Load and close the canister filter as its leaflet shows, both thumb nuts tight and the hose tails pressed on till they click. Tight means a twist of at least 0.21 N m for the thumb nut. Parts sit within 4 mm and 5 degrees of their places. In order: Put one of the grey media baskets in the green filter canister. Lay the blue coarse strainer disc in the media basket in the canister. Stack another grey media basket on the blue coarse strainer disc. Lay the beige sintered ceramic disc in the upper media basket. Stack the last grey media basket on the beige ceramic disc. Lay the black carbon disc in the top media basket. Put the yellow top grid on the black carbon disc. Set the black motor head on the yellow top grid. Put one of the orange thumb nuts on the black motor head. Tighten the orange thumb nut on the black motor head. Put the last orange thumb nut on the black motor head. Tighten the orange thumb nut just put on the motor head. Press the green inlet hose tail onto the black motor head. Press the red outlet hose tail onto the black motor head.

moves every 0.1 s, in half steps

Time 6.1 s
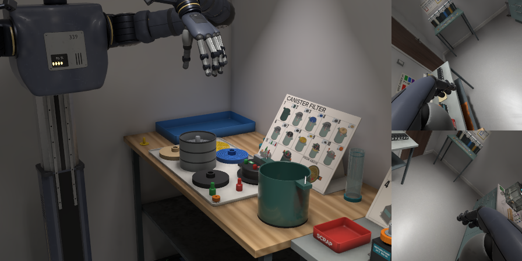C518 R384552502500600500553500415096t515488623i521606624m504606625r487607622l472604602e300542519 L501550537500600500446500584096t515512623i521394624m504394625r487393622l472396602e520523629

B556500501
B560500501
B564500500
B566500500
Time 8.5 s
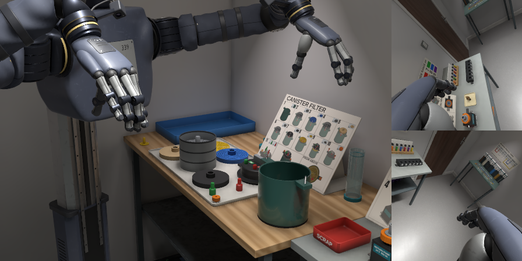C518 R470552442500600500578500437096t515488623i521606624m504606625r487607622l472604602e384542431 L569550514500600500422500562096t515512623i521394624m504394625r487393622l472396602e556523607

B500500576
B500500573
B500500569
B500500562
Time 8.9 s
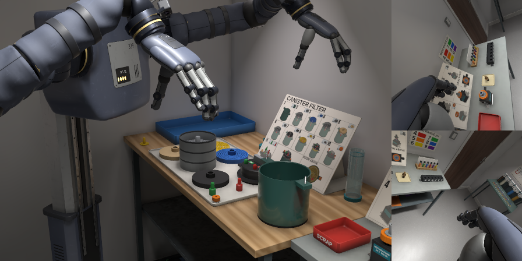C518 R497552455500600500590500456096t515488623i521606624m504606625r487607622l472604602e415542426 L578550547500600500410500543096t515512623i521394624m504394625r487393622l472396602e543523635

B500500553
B500500543
L498500497 B500500532
B500500520
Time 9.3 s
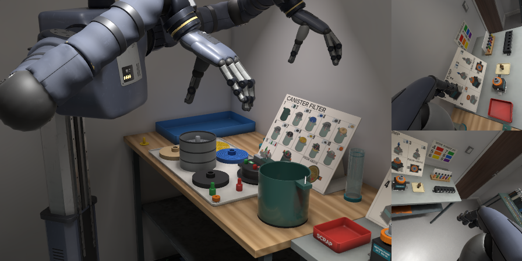C518 R511552466500600500595500469096t515488623i521606624m504606625r487607622l472604602e435542425 L578550568500600500405500531096t515512623i521394624m504394625r487393622l472396602e532523651

R498500497 L499500496
R496500495 L498498494
hold
hold
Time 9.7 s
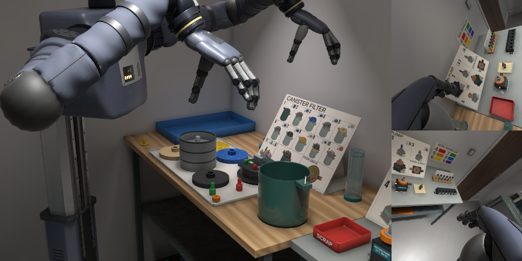C518 R512552467500600500596500470096t515488623i521606624m504606625r487607622l472604602e436542425 L578550569500600500404500529096t515512623i521394624m504394625r487393622l472396602e532523652

hold
hold
hold
L499500498
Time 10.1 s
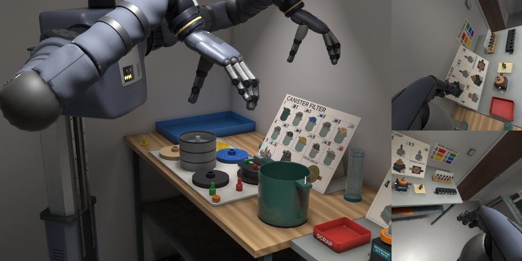C518 R512552467500600500595500470096t515488623i521606624m504606625r487607622l472604602e436542425 L578550570500600500404500529096t515512623i521394624m504394625r487393622l472396602e532523652

L498500494500502500500
L495502491497504500500
L494504487497504500500e507518492
L492506483496506501500e508524491
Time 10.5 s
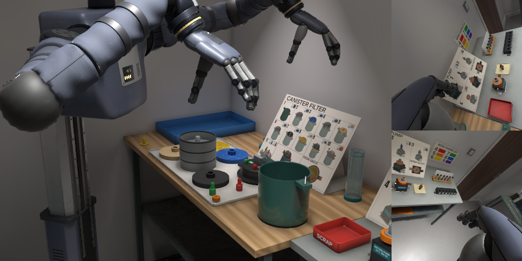C518 R512552466500600500595500470096t515488623i521606624m504606625r487607622l472604602e436542425 L577550567500600499405501532096t515512623i521394624m504394625r487393622l472396602e532524651

L491506479494508499500e508526491
L491506476493508501500e508532491
L489508473492508499500e510538484
L488508471490508500500e509544488
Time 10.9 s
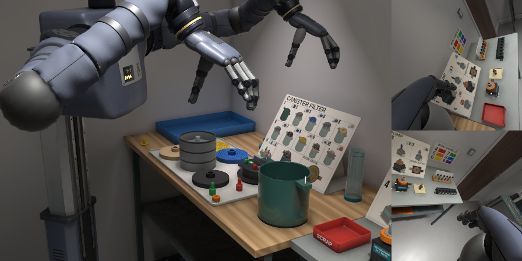C518 R512552467500600500595500470096t515488623i521606624m504606625r487607622l472604602e436542425 L576552562500600494407503537096t515512623i521394624m504394625r487393622l472396602e534531649

L485508471488510501500e509546485
Re503506500 L487508474487508500500e506554485
L489506476484508500500e503564485
L490508480483506501500e499566488
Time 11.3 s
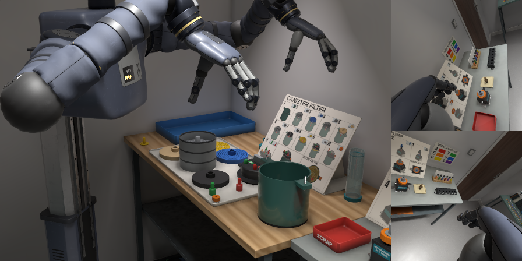C518 R512552467500600500596500470096t515488623i521606624m504606625r487607622l472604602e436542426 L573553556499599484410506543096t515512623i521394624m504394625r487393622l472396602e536543645

L492510486481504502500e494572487
L495508494480502503500e490576487
L500512500480498503500e485576491
L505514509477496503500e479582489
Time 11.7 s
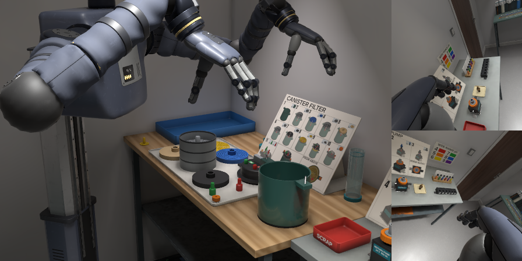C518 R512552467500600500595500470096t515488623i521606624m504606625r487607622l472604602e436542426 L572555553497595469410511543096t515512623i521394624m504394625r487393622l472396602e534559643

L510518523478492505500e470588491
L514524534478488505500e462586494
L517530548479482506500e455586497
L520538561481478508500e448586498
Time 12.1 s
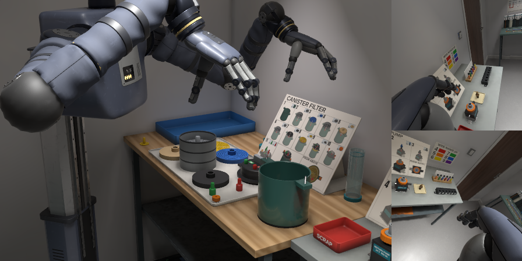C518 R512552467500600500595500470096t515488623i521606624m504606625r487607622l472604602e436542425 L575560560498588453406514532096t515512623i521394624m504394625r487393622l472396602e526578641

L521548575482476509500e439582500
L521558588485472510500e431580503
L516566602487468510500e424574504
L510576617491464512500e417568507
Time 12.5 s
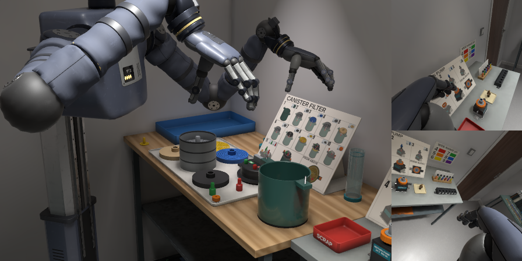C518 R512552467500600500595500470096t515488623i521606624m504606625r487607622l472604602e436542426 L579572578503582442401510510096t515512623i521394624m504394625r487393622l472396602e510596642

L499582628496462514500e411560509
L488588637498460514500e407554512
L474590645504458515500e403546513
L461590651507458515500e402538514
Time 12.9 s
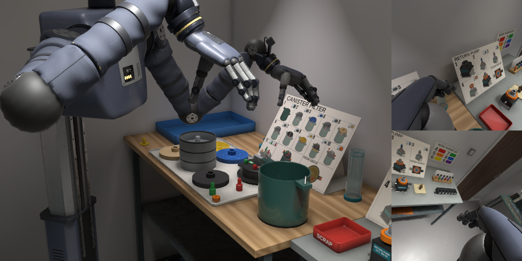C518 R512552467500600500595500470096t515488623i521606624m504606625r487607622l472604602e436542425 L577591608512581443402500479096t515512623i521394624m504394625r487393622l472396602e490608644

L448586653511458517500e400528515
L433582654514458517500e402520514
L419572653516460518500e402512514
L408562649519462518500e404504514
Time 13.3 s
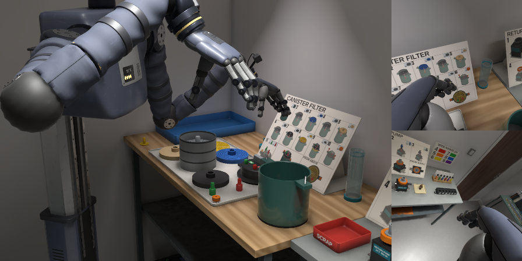C518 R512552467500600500595500470096t515488623i521606624m504606625r487607622l472604602e436542426 L562609643518588455414491450096t515512623i521394624m504394625r487393622l472396602e468613647

L401552642520464520500e409498513
L394540634520466520500
L393528623521468517500
L394516611521472517500
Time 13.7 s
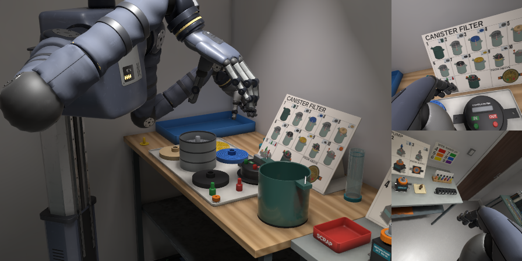C518 R512552467500600500595500470096t515488623i521606624m504606625r487607622l472604602e436542426 L539619673515595473432490428096t515512623i521394624m504394625r487393622l472396602e448611649

L397506599521474517500
L404498588520476515500
L414492575518480514500
L423488563517482512500
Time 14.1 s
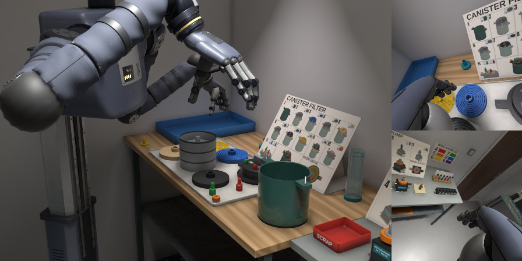C518 R512552467500600500595500470096t515488623i521606624m504606625r487607622l472604602e436542426 L517619693507599489447495415096t515512623i521394624m504394625r487393622l472396602e435607650

L434486552514486512500
L445488541512488509500e466482509
L459490529509492505500
L473492521507494505500
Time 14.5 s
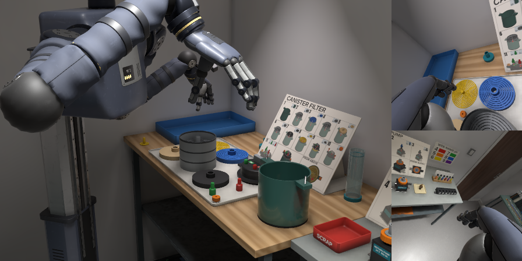C518 R512552467500600500595500470096t515488623i521606624m504606625r487607622l472604602e436542426 L504616703502600499455499411096t515512623i521394624m504394625r487393622l472396602e427604651

L486496511
hold
hold
hold
hold
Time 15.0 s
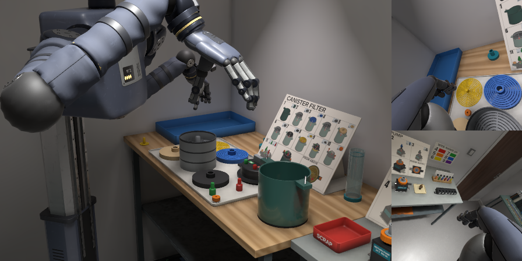C518 R512552467500600500595500470096t515488623i521606624m504606625r487607622l472604602e436542426 L502616705500600500456500410096t515512623i521394624m504394625r487393622l472396602e426603651

hold
Li501500500r500513502l500503502
Li502500500m501500500r501546492l502524507
Li502500500m502500500r502560468l506556494
Lr502547450l507559464
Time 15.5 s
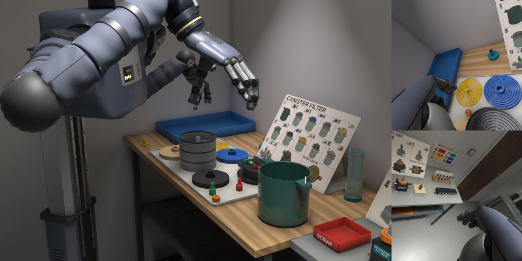C518 R512552467500600500595500470096t515488623i521606624m504606625r487607622l472604602e436542426 L502616705500600500456500410096t515512623i523395624m505394625r488441611l474427609e426603651

Lr502519457l504535454
Ll501507469
Ll500499487
Lt500499501i500503501m500502500r500500497l501499495
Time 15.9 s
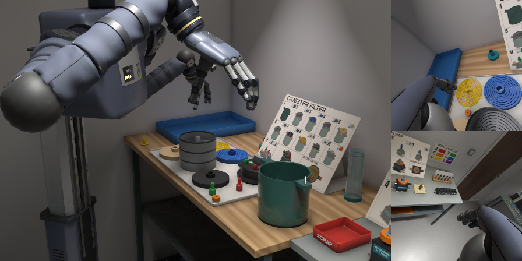C518 R512552467500600500595500470096t515488623i521606624m504606625r487607622l472604602e436542426 L502616705500600500456500410096t515512623i523394624m506394625r490460568l478461563e426603651

L499510496500502500500t500490501i500513501m500510500
L495524491498504501500t500488501i500514501m500512500
L491546482498510504500t500486501i501511500m500512500
L487566474498516504500t500487500i501510500m500512500
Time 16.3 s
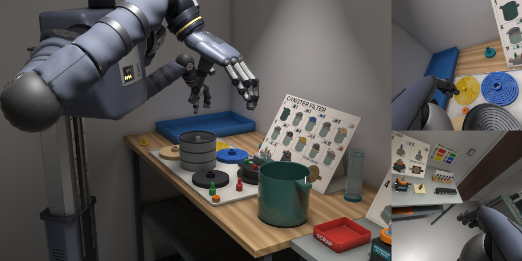C518 R512552467500600500595500470096t515488623i521606624m504606625r487607622l472604602e436542426 L501621702499600499453499412077t515500624i523409626m506406625r490460567l479461560e424604648

L485572471497518505500t500487500i500511500m500512500
L486568473497516505500t500488500i500511500m500512500
L491554479498512504500t500489500i500511500m500512500
L494536487498508501500t500490500i500505500m500511500
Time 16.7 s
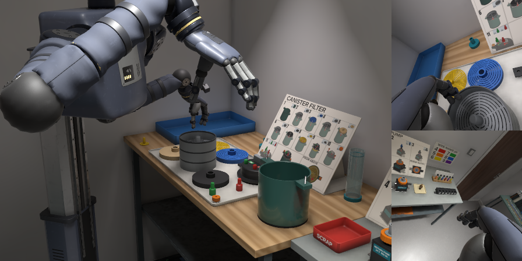C518 R512552467500600500595500470096t515488623i521606624m504606625r487607622l472604602e436542426 L499635697495600497443495418046t515484624i524423626m506422625r490460567l479461560e418604640

L498518494t500498500i500506500m501505500
L499506498t500498500m501504500
Li500502500m500501500
Lt500489498i499505499m500506499r500499498l500500498
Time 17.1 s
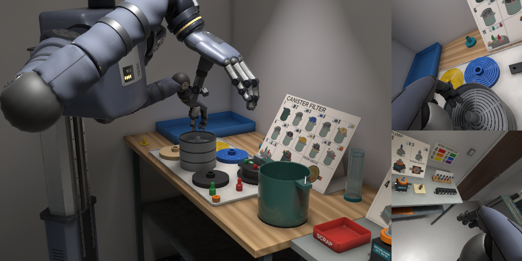C518 R512552467500600500595500470096t515488623i521606624m504606625r487607622l472604602e436542426 L498638696495600497442495419036t515480624i524429626m507429625r490460567l479461560e418604639

Lt500499500i500501500m500501500r500500499l500500499
L500510500t500500501m500499500
L502524499t500503501r500500501l500500501
L500536497i500499500
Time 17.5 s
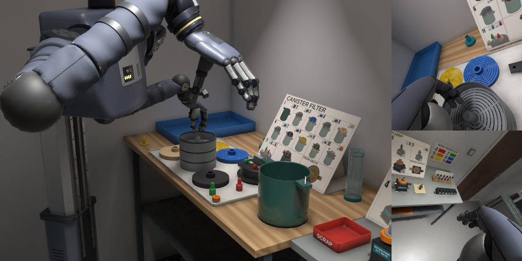C518 R512552467500600500595500470096t515488623i521606624m504606625r487607622l472604602e436542426 L498640696495600497442494419032t515477625i524430626m506429625r490460566l479461559e418604638

L499542498t500497500i500503500m500502500
L499538498t500494500i500506500m500505500
L500528500t500494500i500506500
L500516500t500494500i500506500m500505500
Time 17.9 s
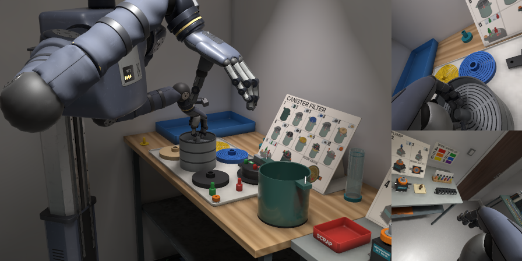C518 R512552467500600500595500470096t515488623i521606624m504606625r487607622l472604602e436542426 L498648696495600497442494419023t515472625i524435626m506433625r490460566l478461560e418606635

Lt500495500i500506500m500505500
L500502500t500495500i500506500m500505500
Lt500494500i500507500m500505500
Lt500498499i500502499m500501500
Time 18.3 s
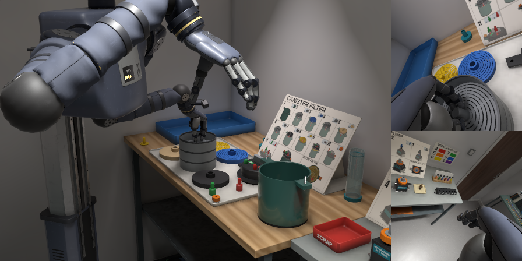C518 R512552467500600500595500470096t515488623i521606624m504606625r487607622l472604602e436542426 L498649696495600497442495419014t515468625i524441626m506438626r490460566l478461560e418606635

Lt500493497i499503498m500502498r500500499l500500499
Lt501488496i499504498m500504498r500500497l501500497
Lt501487496i499506498m500505498
Lr500500497l501499497
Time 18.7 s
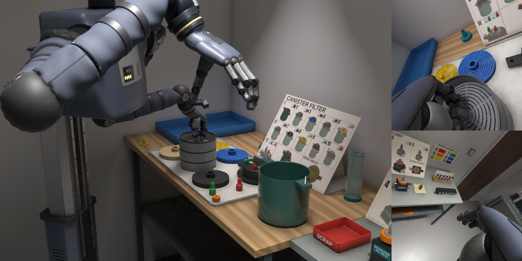C518 R512552467500600500595500470096t515488623i521606624m504606625r487607622l472604602e436542426 L498649696495600497442495419012t515467624i524441625m507438625r490460564l479461557e418606635

Lr500500497
L500498500r500500497l500500498
L500488500r500500497l500500498
L500472500500502500500
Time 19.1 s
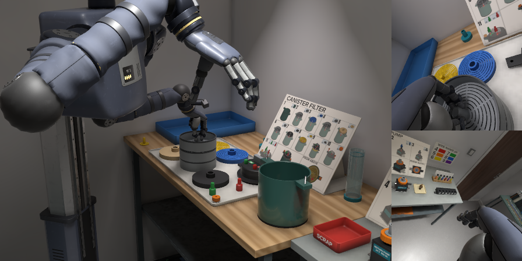C518 R512552467500600500595500470096t515488623i521606624m504606625r487607622l472604602e436542426 L498648696495600497442495419012t515467624i524441625m507438625r490460560l479460555e418606635

L509458488500506500500i498506498m499506498r500499497l500499498
L519448470500512500500
L535446447500518500500e487480536
L545448428500524500500t502489497r500499499l500499498e482460565
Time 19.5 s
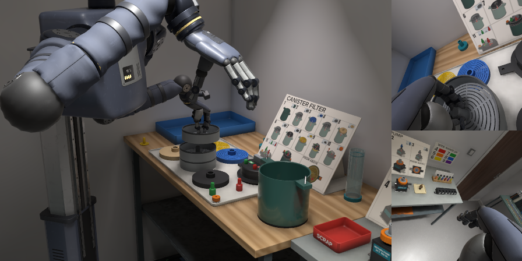C518 R512552467500600500595500470096t515488623i521606624m504606625r487607622l472604602e436542426 L503638689495600498435495424012t515467624i524441625m506438625r490459558l478459553e417603640

L552454418500528500500e491458576
L554462414500530500500e514478560
L556466413498532501500t501489497r499499499
L559466413498536501500
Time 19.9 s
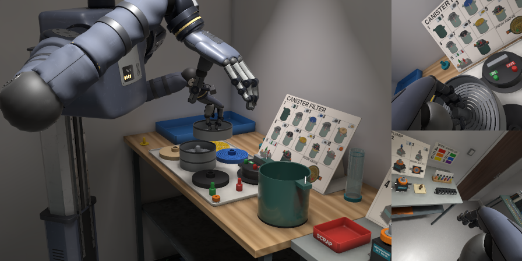C518 R512552467500600500595500470096t515488623i521606624m504606625r487607622l472604602e436542426 L514629671494600499420495440012t516467624i524441625m506438625r490458557l478458551e419598653

L562468413500538500500
L562470413499538498500
L559472413499538498500
L556476413498538501500
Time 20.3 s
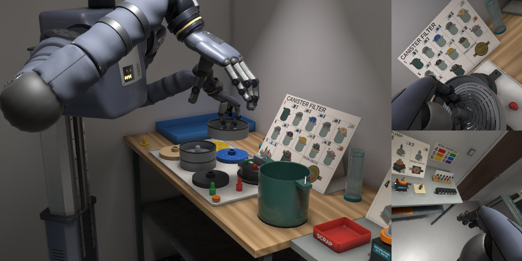C518 R512552467500600500595500470096t515488623i521606624m504606625r487607622l472604602e436542425 L528623652494600501406495466012t515467624i524441625m506438625r490458556l478458551e434601660

L555478411498538501500e588498540
L553480409499536498500e591492535
L551482409499536498500
L549482408498538501500
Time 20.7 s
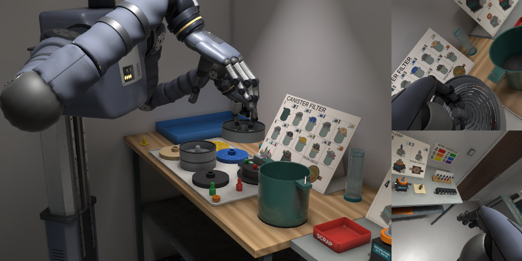C518 R512552467500600500595500470096t515488623i521606624m504606625r487607622l472604602e436542425 L539618632495600503400495493012t515467624i524441625m506438625r490458556l478458551e454601667

L551484406498538501500
L555488405499536498500
L557492407499536498500
L558496406497534500500
